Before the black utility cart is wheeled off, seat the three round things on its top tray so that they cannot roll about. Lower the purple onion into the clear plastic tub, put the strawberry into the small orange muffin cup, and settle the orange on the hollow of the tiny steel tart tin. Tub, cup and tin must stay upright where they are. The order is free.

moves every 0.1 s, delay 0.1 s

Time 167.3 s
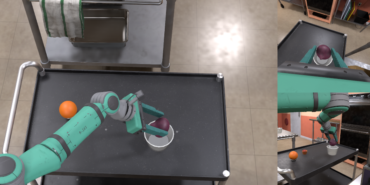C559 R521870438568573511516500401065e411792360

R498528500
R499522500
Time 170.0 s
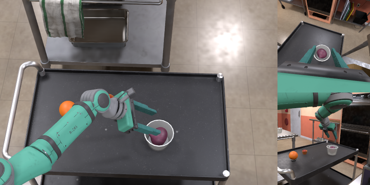C559 R513856436568572511516500401068e405782355

R495495501
hold
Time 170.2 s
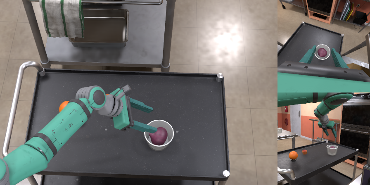C559 R511854437568572511516500401068e404780355

hold
R500500499
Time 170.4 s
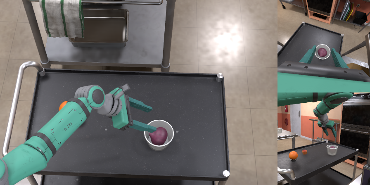C559 R511854437568572511516500401068e404780355

R499500498
hold
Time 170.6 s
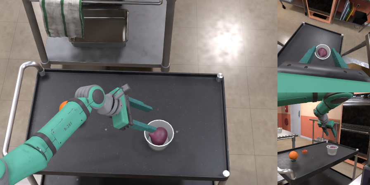C559 R511854437568572511516500401068e404780354

R500500500
hold
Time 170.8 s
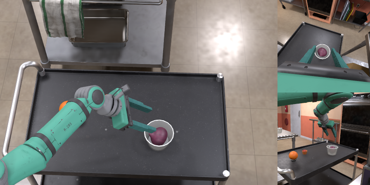C559 R511854436568572511516500401068e404780354

hold
hold
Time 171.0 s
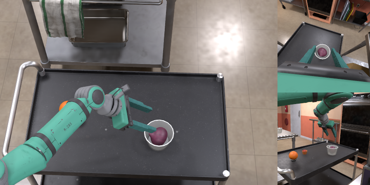C559 R511854437568572511516500401068e404780354

hold
hold
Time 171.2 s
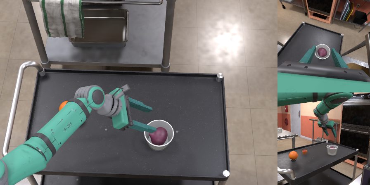C559 R511854437568572511516500401068e404780354

hold
hold
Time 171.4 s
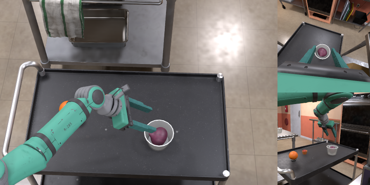C559 R511854437568572511516500401068e404780354

done
